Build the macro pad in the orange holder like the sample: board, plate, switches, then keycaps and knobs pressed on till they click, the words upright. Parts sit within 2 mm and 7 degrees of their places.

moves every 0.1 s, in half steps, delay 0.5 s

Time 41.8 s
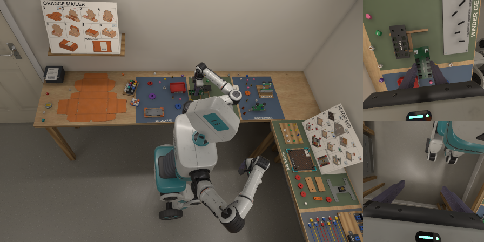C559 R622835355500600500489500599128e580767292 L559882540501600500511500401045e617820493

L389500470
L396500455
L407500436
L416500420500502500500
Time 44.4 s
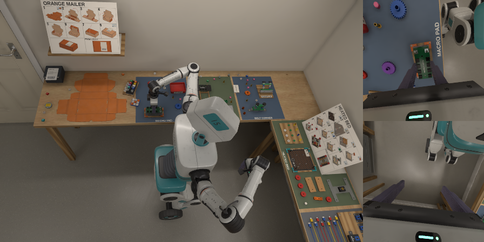C559 R622835355500600500489500599128e580767292 L488886498500600500508500400045e551819539

L498520498500498500500
L498526498
L498524500500498500500
L498520502
L500518500
L500516500
L500512500
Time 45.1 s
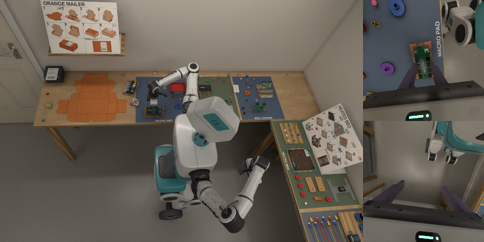C559 R622835355500600500489500599128e580767292 L487890498500600500509500400045e550819539

L500508500
hold
hold
L500504500500500500510
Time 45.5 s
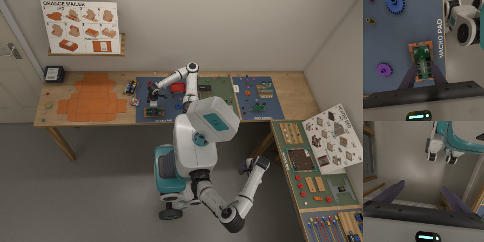C559 R622835355500600500489500599128e580767292 L487894498500600500510500400045e550819539

L500504500500500500507
hold
hold
L500494500
L500482500
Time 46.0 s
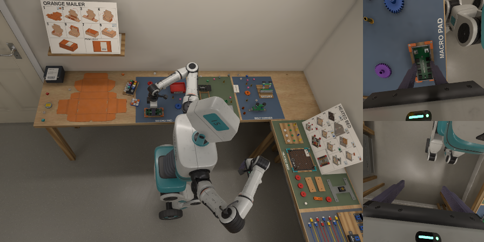C559 R622835355500600500489500599128e580767292 L487895498500600500510500400045e550819539

L502464502500500500516
L503440504
L509440517
L521462537
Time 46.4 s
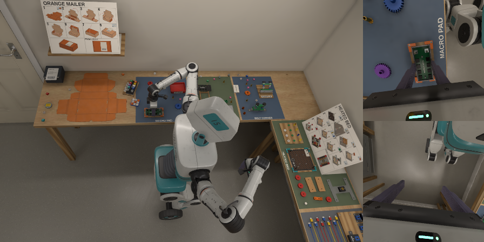C559 R622835355500600500489500599128e580767292 L487895498500600500510500400052e550819539

L536484562e569494489
L548494584e590496481
L563500596500502500500
L573500596
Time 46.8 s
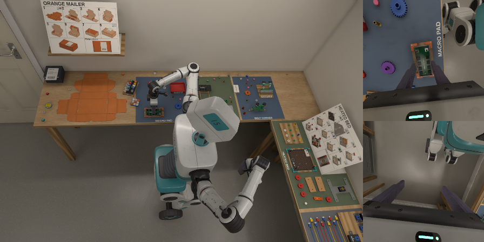C559 R622835355500600500489500599128e580767292 L488884500500600500510500400066e553819538

L585500586
L597500573
L607500561
L612500556
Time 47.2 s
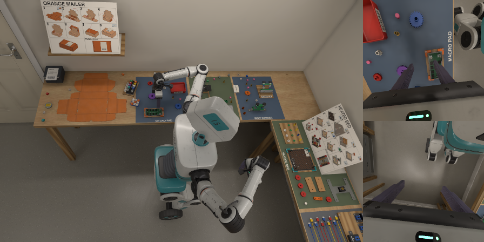C559 R622835355500600500489500599128e580767292 L498882517500600499509499400068e572818534

L614500554
L614500552502502498500e566514431
L614500552e551512437
L614500554
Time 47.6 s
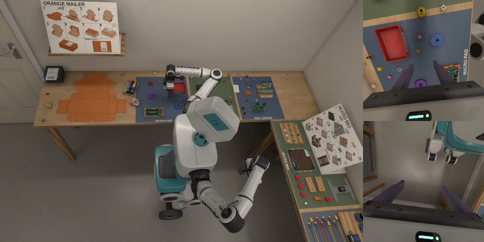C559 R622835355500600500489500599128e580767292 L520882534500600499509499400068e594817522

L616500553
L616500552
L611500550
L605500549502502500500
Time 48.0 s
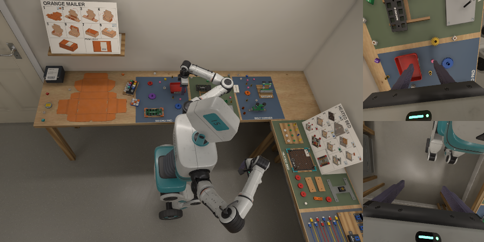C559 R622835355500600500489500599128e580767292 L545882545500600500508500400068e609819506

L587502543
L561506531
L534512518
L514522508
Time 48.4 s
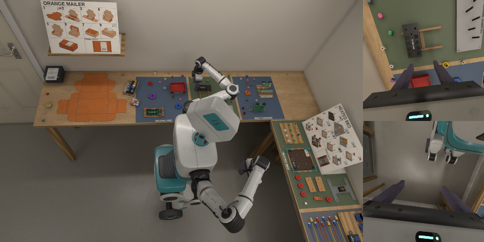C559 R622835355500600500489500599128e580767292 L570882557500600500508500400068e615820496

L503520504
L500510502
hold
hold
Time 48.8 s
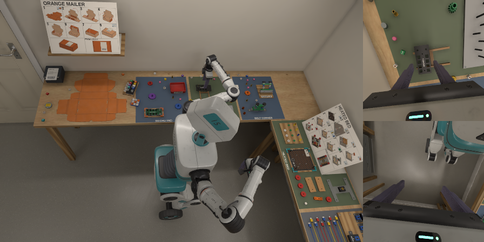C559 R622835355500600500489500599128e580767292 L585884564499600500507500400068e616821495

hold
hold
hold
hold
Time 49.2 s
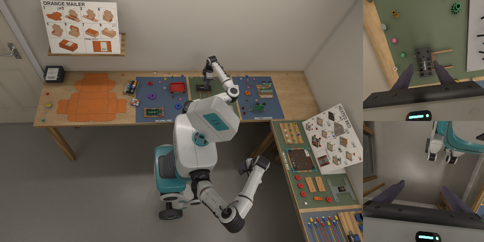C559 R622835355500600500489500599128e580767292 L585887564500600500507500400068e616823495

L495510497
L493522495498502500500
L493536497
L494542499500502500500
L495532497
L500518498
L502508500
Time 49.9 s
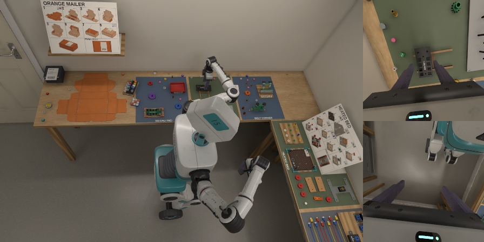C559 R622835355500600500489500599128e580767292 L585889563500600500506500400068e616824495

hold
hold
L500500500
hold
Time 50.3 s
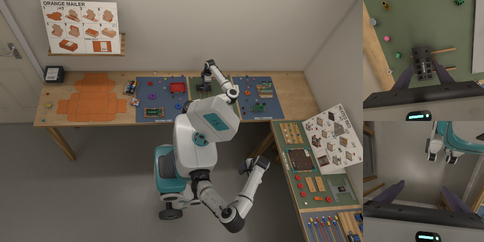C559 R622835355500600500489500599128e580767292 L584896563500600500506500400068e615827495

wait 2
L500500500500500500460
L500500500500500500460
L500500500500500500460
L500500500500500500460
L500500500500500500490
L500500500500500500490
L500494500500500500490
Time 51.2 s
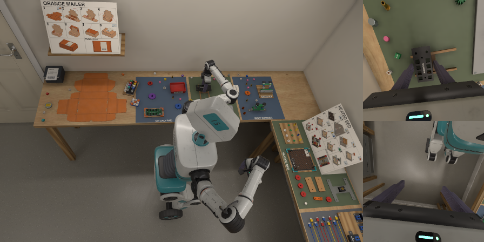C559 R622835355500600500489500599128e580767292 L584896563500600500506500400058e616828495

L498484500
L498462500e500474502
L498438498
L484438493
L464458484
L440478473
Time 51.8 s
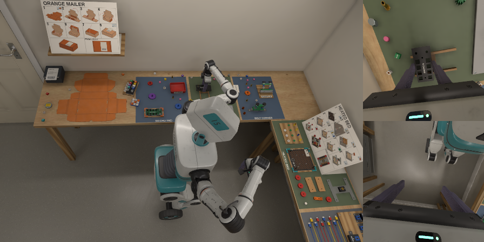C559 R622835355500600500489500599128e580767292 L584895563500600500506500400057e616827495

L413492459
L395500453500498500500
L389502450
L386500448498498500500
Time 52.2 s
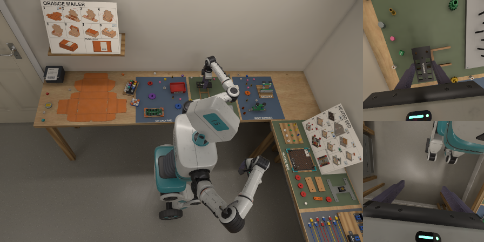C559 R622835355500600500489500599128e580767292 L581884562500600500505500400057e615820495

L384500448
L384500448
L386500448
L386500448498498502500
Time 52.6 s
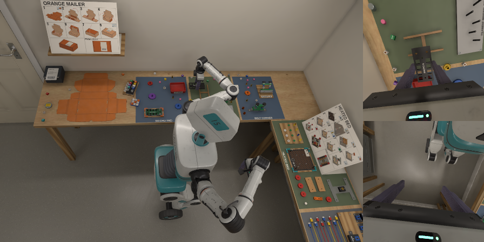C559 R622835355500600500489500599128e580767292 L561882553501600501506501400057e613820500

L386500448
L390500445
L395500438500498502500
L405500426
